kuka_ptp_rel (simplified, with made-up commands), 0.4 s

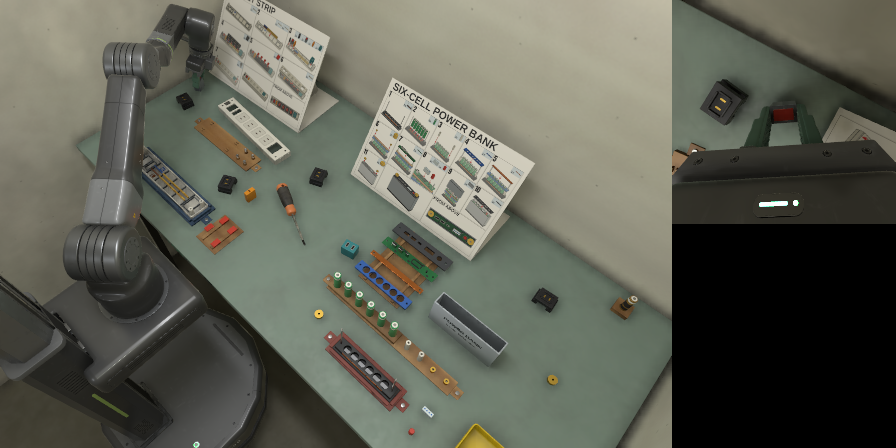R joints -42 77 23 16 77 -83, 631 507 854, -14 24 -96, 86 52 0, 31. Torso joints 471. Base. Camera 31 -693 1944, 39 38 -84, 70 -72 1

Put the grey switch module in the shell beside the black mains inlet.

PTP_REL {A1 0.12, A2 -1.11, A3 0.73, A4 -0.03, A5 0.39, A6 0.25}
GRIP(20.0)
